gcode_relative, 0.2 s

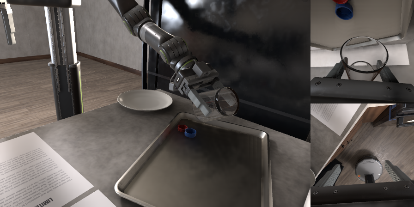R 596 69 229, 0 0 -100, 0 -100 0, 110. L 694 662 108, 70 50 -50, -53 84 10, 75. Camera 1184 473 319, -92 6 -40, 4 100 6

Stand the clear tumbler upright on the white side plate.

T2 G91 G1 X-2.2 Y-1.7 Z1.7 A4.8 B9.8 C-4.5 S65.1
